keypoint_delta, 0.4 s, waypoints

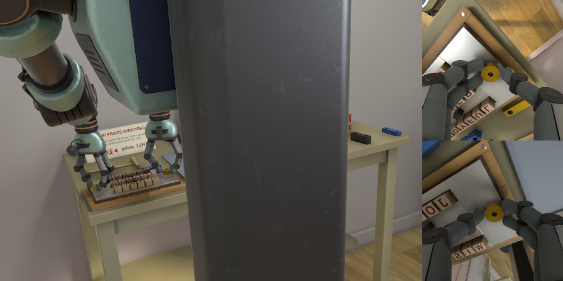R -163 433 1151, 0 100 0, 100 0 -1, 22, tips 0 -19 146, 12 19 147, -12 20 147. L -345 433 1068, 0 100 0, -93 0 38, 22, tips 0 19 146, 12 -19 146, -12 -20 147. Base. Camera 479, -2 30 95, 100 7 0

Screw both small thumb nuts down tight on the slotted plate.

R502500499510499461486499539t500496500i500503500m500502500 L499499499498500459504500539t500504500i500497500m500497500 B500500500
